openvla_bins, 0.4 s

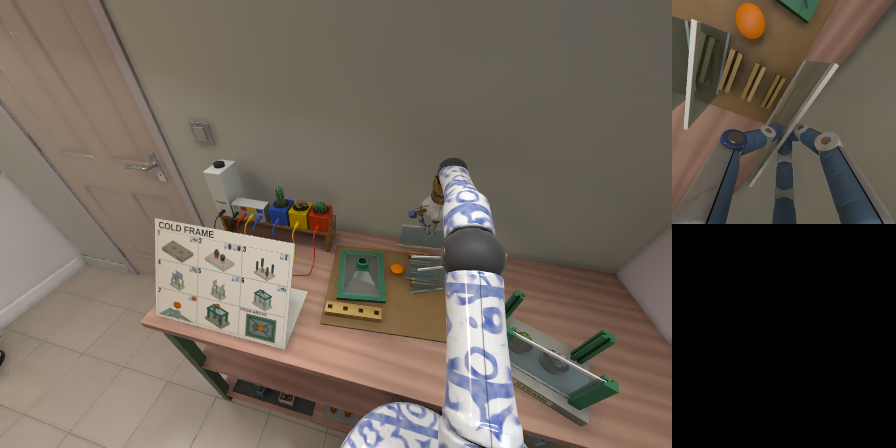R 319 16 858, 3 62 78, 15 -78 61, 0, tips 0 -10 146, 5 4 146, -5 4 146. Base. Camera 722, 0 -77 -64

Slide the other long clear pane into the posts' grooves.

144 111 88 126 136 138 65 128 128 128 128 128 128 128 128 128 128 128 128
